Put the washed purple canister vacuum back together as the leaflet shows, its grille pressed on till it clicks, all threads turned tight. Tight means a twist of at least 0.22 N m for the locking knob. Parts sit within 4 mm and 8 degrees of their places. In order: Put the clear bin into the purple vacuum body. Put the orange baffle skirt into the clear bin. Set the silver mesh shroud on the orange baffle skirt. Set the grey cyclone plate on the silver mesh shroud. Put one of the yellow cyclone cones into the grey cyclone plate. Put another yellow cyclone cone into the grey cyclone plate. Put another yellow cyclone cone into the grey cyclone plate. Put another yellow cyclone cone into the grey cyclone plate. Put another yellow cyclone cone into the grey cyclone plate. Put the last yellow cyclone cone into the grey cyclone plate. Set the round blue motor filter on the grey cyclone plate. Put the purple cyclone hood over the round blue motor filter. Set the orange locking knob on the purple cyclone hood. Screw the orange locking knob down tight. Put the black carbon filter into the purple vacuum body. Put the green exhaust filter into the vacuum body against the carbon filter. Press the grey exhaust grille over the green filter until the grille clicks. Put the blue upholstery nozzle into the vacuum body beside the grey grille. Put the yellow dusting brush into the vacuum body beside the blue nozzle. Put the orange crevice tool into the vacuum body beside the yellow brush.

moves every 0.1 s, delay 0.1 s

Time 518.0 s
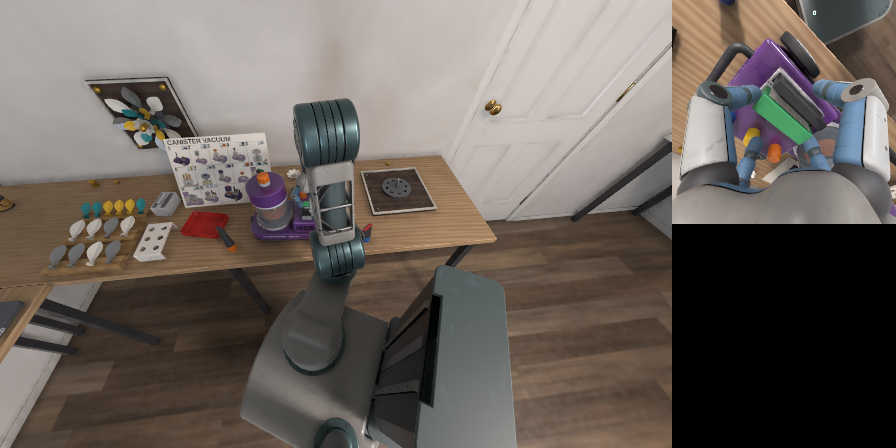C552 R480654398501600500400501499085t500449658i561500657m500553659r440500658e495550339 E431552

R500501500t500499500m500494499
Rt500501500m500501500
Rt500498500i502500500m500502500r498500500
R500498499t500497500i505500500m500505500r495500500
R500492499t500496500i503500500m500504500r497500500
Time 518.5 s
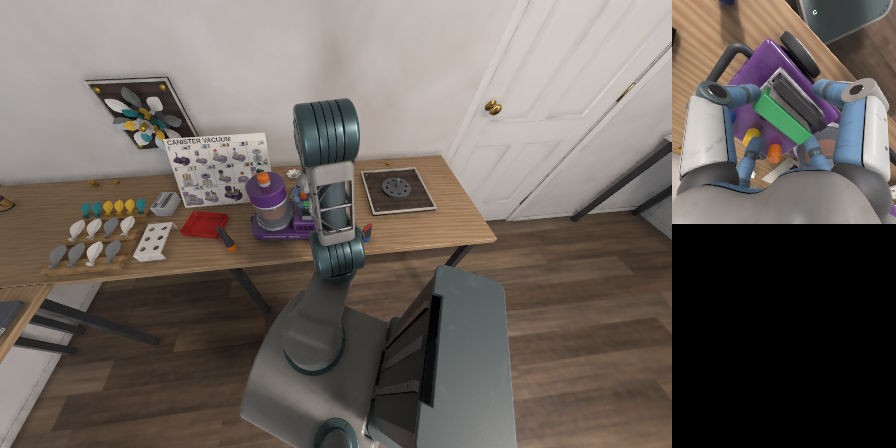C552 R480654398501600500400501499090t500446658i562500657m500555659r438500658e495550339 E431552

R500484500t500495500i498500500m500505500r502500500
R500472501t500496500i496500500m500504499
R500461500m500502499
R500452500
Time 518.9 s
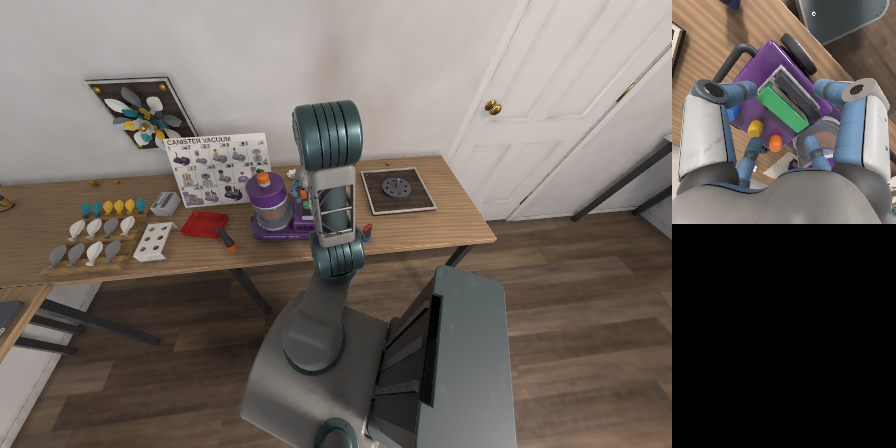C552 R480643398500600501400500499100t500441658i561500657m500560658r440500658e497549333 E431552

R500448500e506498486
R500451500
R500457500
R499469500
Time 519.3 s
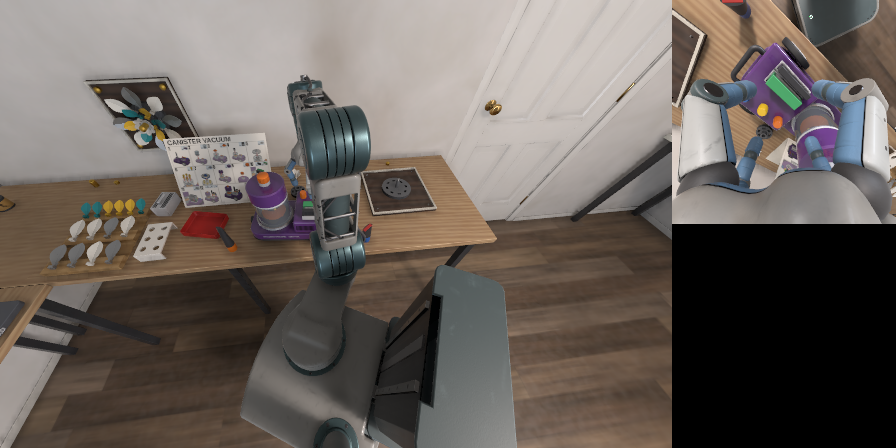C552 R480622398500600501400500499100t500441658i560500657m500560658r440500658e498548328 E431552

R499481500
R501491500
hold
hold
